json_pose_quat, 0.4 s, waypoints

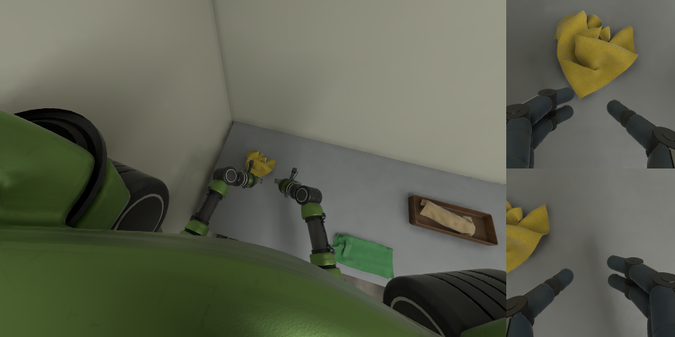R 438 -48 902, 49 0 -87, 3 -100 2, 38, tips 0 -28 145, 12 27 147, -12 27 146. L 418 133 901, 50 0 -87, -7 -100 -4, 36, tips 0 27 145, 12 -26 147, -12 -26 147. Base. Head 18 66. Camera 88 18 1764, 39 13 -91, 30 -95 0
{"right": {"position": [0.438, -0.048, 0.902], "rotation": [0.004, 0.967, 0.017, 0.255], "gripper": 0.038, "thumb": [0.000, -0.028, 0.145], "index": [0.012, 0.027, 0.147], "middle": [-0.012, 0.027, 0.146]}, "left": {"position": [0.418, 0.133, 0.901], "rotation": [0.012, -0.965, 0.037, -0.258], "gripper": 0.036, "thumb": [0.000, 0.027, 0.145], "index": [0.012, -0.026, 0.147], "middle": [-0.012, -0.026, 0.147]}, "base": [0.000, 0.000, 0.000], "head": [0.310, 1.145]}

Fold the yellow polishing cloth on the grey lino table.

{"right": {"position": [0.528, 0.027, 0.891], "rotation": [-0.010, 0.983, -0.162, 0.084], "middle": [-0.012, 0.026, 0.146]}, "left": {"position": [0.419, 0.134, 0.901], "middle": [-0.012, -0.027, 0.147]}}
